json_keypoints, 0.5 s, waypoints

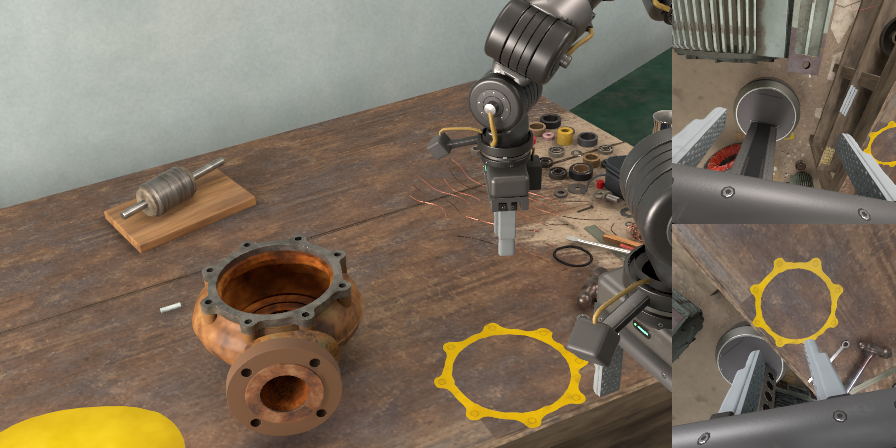R 283 -537 266, 0 0 -100, -43 -90 0, 41. L 456 -40 432, 0 0 -100, 0 -100 0, 110. Camera 848 367 976, -29 -79 -54, -92 39 -9
{"right": {"points": [282.5, -537.0, 386.1, 295.6, -509.0, 266.2, 269.7, -564.1, 265.9]}, "left": {"points": [455.7, -40.0, 551.7, 455.6, -105.0, 431.7, 455.6, 25.0, 431.8]}}

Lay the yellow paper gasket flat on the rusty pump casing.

{"right": {"points": [178.7, -599.0, 232.6, 203.8, -581.0, 112.7, 154.5, -616.8, 112.5]}, "left": {"points": [455.8, -39.4, 551.8, 455.8, -104.3, 431.7, 455.8, 25.7, 431.8]}}
